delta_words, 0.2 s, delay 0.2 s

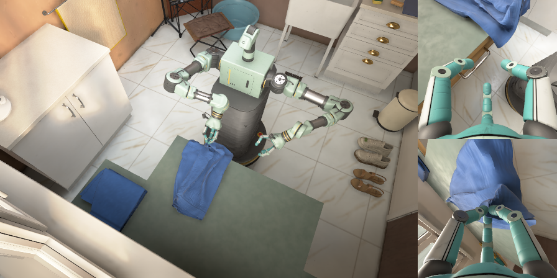R -1 1301 726, -30 77 -56, 93 38 2, 2, tips 0 -7 147, 7 7 147, -8 6 149. L 296 1304 669, -75 64 -16, -50 -38 78, 56, tips 0 36 146, 32 -18 147, -31 -18 146. Base. Camera 2183, 0 87 49, 100 0 0

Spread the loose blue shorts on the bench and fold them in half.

R left 16 down 3 away 15 tipnear 1 cw 2 tipright 1 open 42t500530478i465478466m538478463 L right 0 close 1i500500500m499501500 B500500500
